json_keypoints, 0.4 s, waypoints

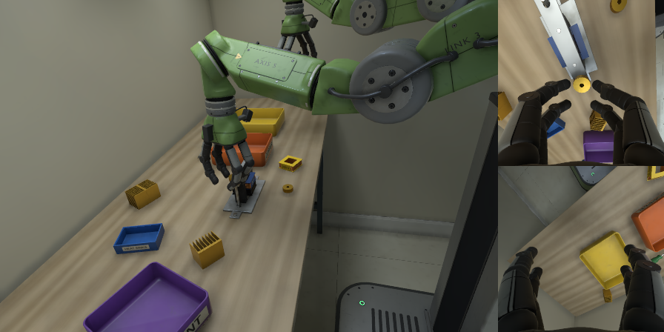R 408 -431 229, 0 0 -100, 55 84 0, 126, tips 18 -74 147, 18 74 147, -18 74 147, -18 -74 147. L 466 110 96, 3 6 -100, -93 38 0, 32, tips 18 24 146, 18 -24 147, -18 -23 147, -18 24 147. Base. Camera 212 621 435, 32 -81 -49, -95 -31 -11
{"right": {"points": [408.4, -431.1, 348.9, 368.2, -492.0, 228.8, 448.0, -369.5, 228.9], "thumb": [18.4, -73.8, 146.7], "index": [18.4, 73.7, 146.7], "middle": [-18.4, 73.7, 146.7], "ring": [-18.4, -73.7, 146.7]}, "left": {"points": [462.4, 102.5, 215.7, 442.0, 119.8, 95.9, 489.9, 100.3, 96.1], "thumb": [18.4, 24.1, 146.5], "index": [18.4, -23.7, 146.8], "middle": [-18.4, -23.4, 146.7], "ring": [-18.4, 23.8, 146.8]}, "base": [0.0, 0.0, 0.000]}

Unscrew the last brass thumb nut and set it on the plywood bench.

{"right": {"middle": [-18.4, 73.6, 146.7]}, "left": {"points": [468.6, 95.4, 215.6, 470.2, 122.4, 95.9, 482.8, 72.2, 95.9], "thumb": [18.3, 24.2, 146.4], "index": [18.4, -23.5, 146.9], "middle": [-18.4, -23.7, 146.9], "ring": [-18.4, 23.1, 146.0]}, "base": [-0.1, 0.1, 0.000]}
